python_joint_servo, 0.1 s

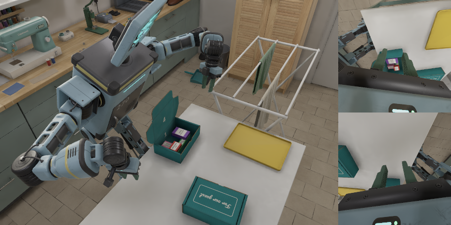R joints 93 79 -53 118 -75 96 110, 398 -367 150, -1 24 -97, -94 -34 -7, 38. L joints 124 59 -80 115 -71 92 128, 437 238 201, -1 -25 -97, 94 -34 8, 38. Torso joints 416. Base. Camera 866 -795 998, -41 63 -66, 85 52 -4
right.servo_j([1.616, 1.386, -0.922, 2.060, -1.317, 1.682, 1.914])
right.gripper.move(0.038)
left.servo_j([2.164, 1.036, -1.389, 2.005, -1.231, 1.606, 2.233])
left.gripper.move(0.038)
torso.move(0.416)
base.move(0.000, 0.000, 0.000)

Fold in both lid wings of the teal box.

right.servo_j([1.617, 1.385, -0.921, 2.064, -1.317, 1.681, 1.918])
left.servo_j([2.164, 1.038, -1.389, 2.005, -1.230, 1.607, 2.231])
base.move(0.001, -0.004, 0.021)
